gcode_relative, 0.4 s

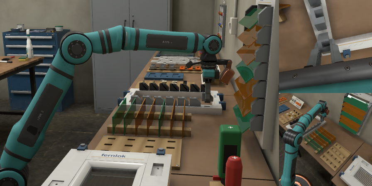R 903 57 78, 0 0 -100, 30 95 0, 21. Base. Camera 393 -1343 483, 14 96 -26, 99 -15 -1

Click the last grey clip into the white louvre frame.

G91 G1 X-0.4 Y-0.5 Z-7.3 A0.0 B0.0 C0.0 S0.0
